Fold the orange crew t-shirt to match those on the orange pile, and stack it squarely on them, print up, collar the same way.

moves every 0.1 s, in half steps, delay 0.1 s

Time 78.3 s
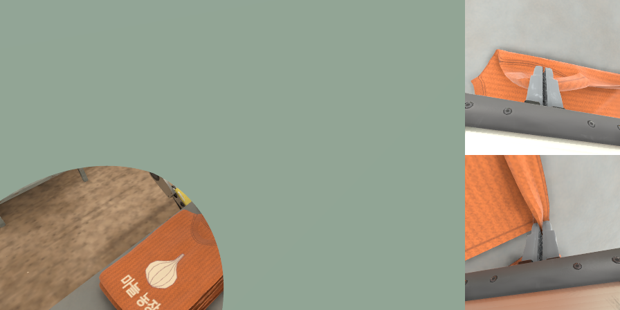C535 R508679410532590471568457441003e420620442 L583658515547578459434500425003e545611611

R492508506494500492500 L466532529497500497500e502526535
R492508506496500493500 L465532527497500497500
R492508506495500495500 L465534525497500497500
R492508508493500494500 L465534525499500498500
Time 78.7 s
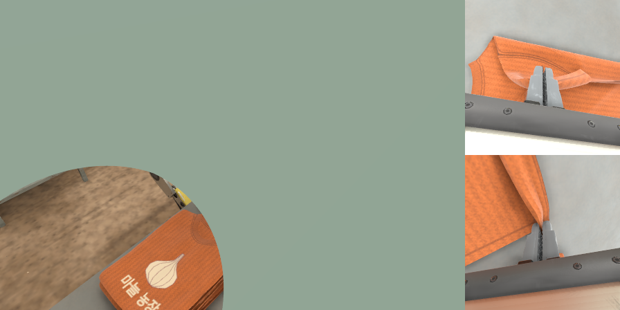C535 R507681411537587467565451443003e416619441 L576665522549575456434499425003e546617618

R490508508494500492500 L467536525499500498500e502536527
R490510506496500493500 L469538526497500495500
R492512506495500495500e481516493 L470538524497500495500
R492510508495500495500e479520493 L470538524499500498500
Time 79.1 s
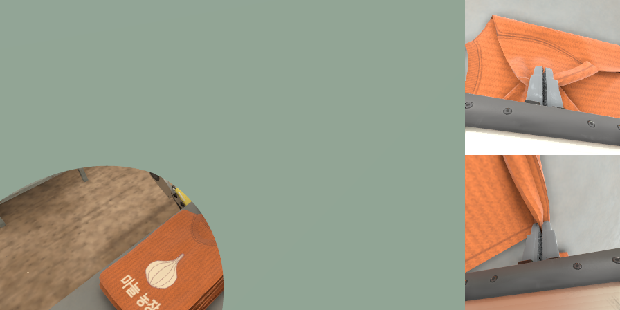C535 R505683413541584464563445445003e411621440 L568673527552573455434500425003e546624624

R490512508494500492500 L470540522499500498500
R489512510494500492500 L473540520
R490510508495500495500 L477534517498500500500
R495508505 L483524512498500500500e499524512
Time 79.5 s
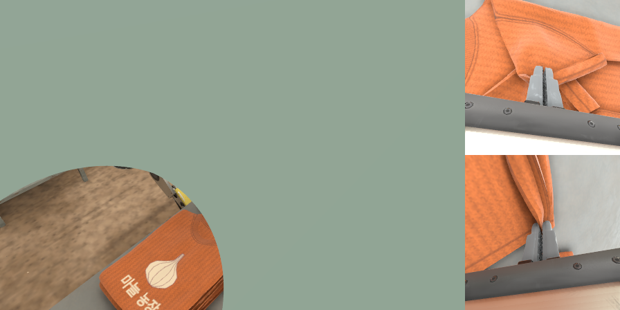C535 R502686415546580460560439447003e407624439 L562681532553571454434500425003e545629628

R497504503 L492512506e500518508
hold
hold
hold
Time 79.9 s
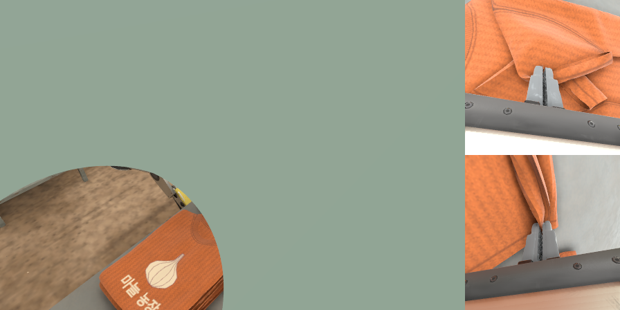C535 R502686416546579460560439448003e407624439 L561684533553571453434500425003e545631629

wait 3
L490500506503500503500
L481500510508500508500
L480500514510500511500
L481500512508500510500
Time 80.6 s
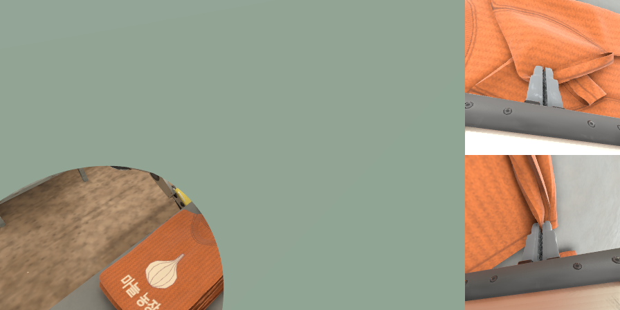C535 R502686416546579460560439448003e407624439 L558684535550575456434500425003e545630629

L488500507504500507500
L497500503
hold
hold
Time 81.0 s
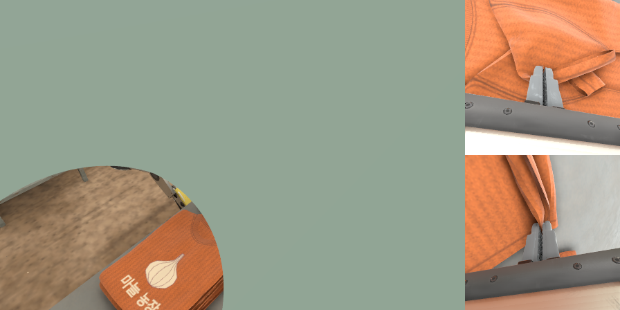C535 R502686416546579460560439448003e407624439 L556684536547578459434500425003e545630629

hold
R500500500500500498519 L500500500500500500523
hold
hold
hold
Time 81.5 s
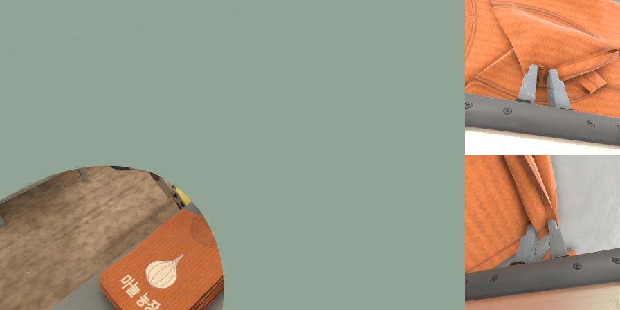C535 R502686416546579460559439448022e407624439 L556684536547578459434500425026e545630629

hold
hold
hold
hold
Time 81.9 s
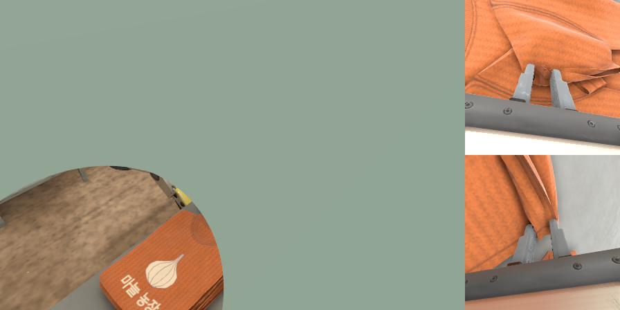C535 R502686416546579460559439448022e407624439 L556684536547578458434500425026e545630629

hold
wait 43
R492488506503498505500 L494486507505498505500
R485476511507498512500 L487472511512498511500
R485470511511500515500 L484460506517504514500
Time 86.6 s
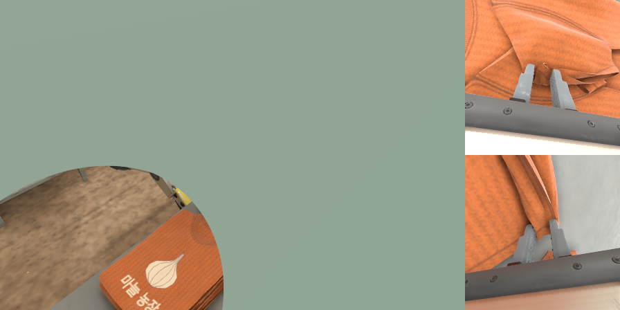C535 R501685416545581461561441447022e406622439 L555682537545580461435500424026e544628629

R492474506514500518500 L486456499519510515500
R497478503516500520500 L484454490521512515500
R499482504518500521500 L482456481523514516500e504448456
R499486504518500521500 L481460477523516516500
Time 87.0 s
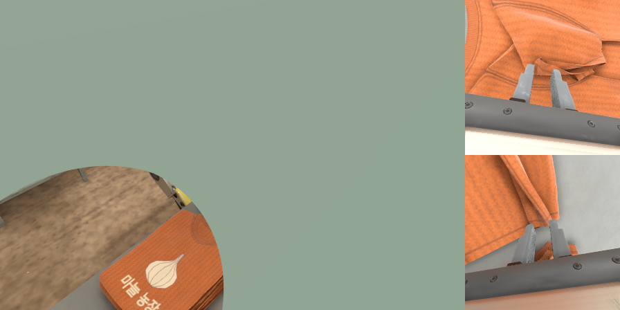C535 R499679418533590471568456441022e411619441 L552672536533590471429504430026e545619622

R501488502516500518500 L481464477521516515500
R501490502514500518500 L479468476519516515500
R502492500514500518500 L477470476519518515500
R504492499514500518500 L475472474519518515500
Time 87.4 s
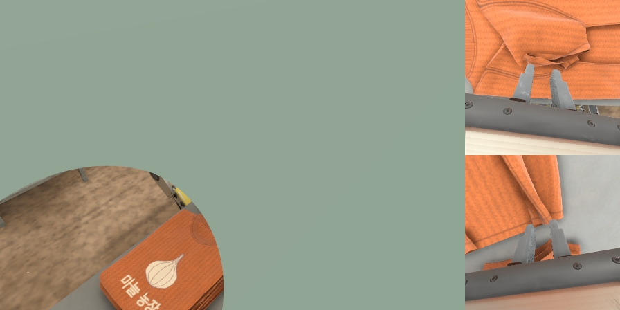C535 R499676419519597483573474437022e419618442 L547664531520596483420506440026e545612611

R506492499514500518500 L476474472517518516500
R506494499514502518500 L476476470517518516500
R507496497514502518500 L476478470517518514500
R507498497513500515500 L479484475514516511500
